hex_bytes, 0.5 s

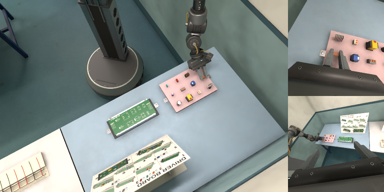R -443 425 587, 68 56 -47, -61 9 -79, 110. L 253 994 483, 32 74 -59, -88 0 -48, 17. Camera 1037, -7 93 36, 100 7 0

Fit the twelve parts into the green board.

800800800800800800000935A1F6716698009CCFFF
